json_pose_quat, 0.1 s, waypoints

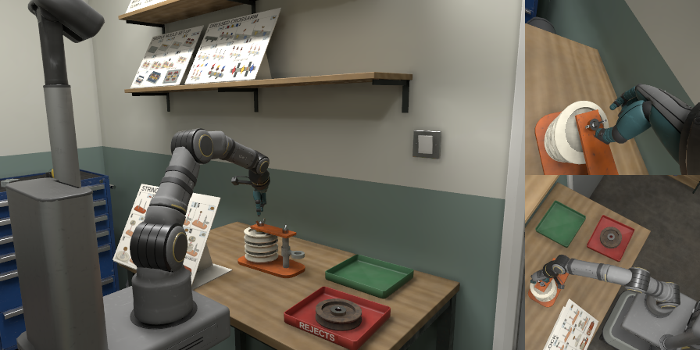R 594 200 189, 0 0 -100, 84 54 0, 26, tips 13 13 105, 13 68 105, 5 37 62. Base. Camera -411 -765 574, 71 68 -18, 68 -73 -2
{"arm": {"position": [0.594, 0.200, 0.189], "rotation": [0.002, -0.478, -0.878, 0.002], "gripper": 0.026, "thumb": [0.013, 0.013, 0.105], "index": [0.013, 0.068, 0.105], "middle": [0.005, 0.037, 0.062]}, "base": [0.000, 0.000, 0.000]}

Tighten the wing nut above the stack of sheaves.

{"arm": {"position": [0.595, 0.200, 0.189], "gripper": 0.021, "thumb": [0.013, 0.016, 0.104], "index": [0.013, 0.061, 0.105], "middle": [0.005, 0.036, 0.061]}}
